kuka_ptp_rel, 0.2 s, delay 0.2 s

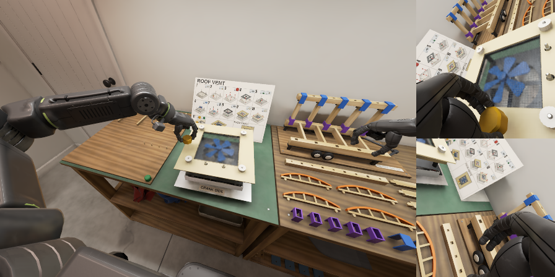R joints 120 71 -112 91 109 -62 -18, 540 -363 234, -1 -2 -100, 82 57 -2, 40, tips 12 13 104, 20 66 105, 5 66 106, -8 34 56, -18 33 50. L joints 111 67 -107 118 95 -52 5, 480 197 191, 1 0 -100, -69 72 0, 30, tips 13 -18 104, 20 -59 106, 6 -60 105, -9 -35 47, -18 -35 43. Torso joints 723. Base. Camera 133 22 539, 71 19 -68, 26 -97 0

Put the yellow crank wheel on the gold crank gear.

R: PTP_REL {A1 -0.04, A2 -0.06, A3 -0.02, A4 0.01, A5 -0.03, A6 0.06, A7 0.06}
R: GRIP(39.5)
L: PTP_REL {A1 -1.69, A2 -4.44, A3 -1.65, A4 4.28, A5 -3.93, A6 3.97, A7 4.63}
L: GRIP(14.6)
